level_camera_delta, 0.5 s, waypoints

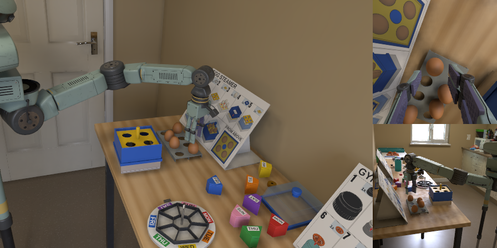R 101 622 1108, 0 100 0, -64 0 -77, 50. Base. Camera 716, 5 46 89, 99 -11 0

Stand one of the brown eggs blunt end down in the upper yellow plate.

R500546500
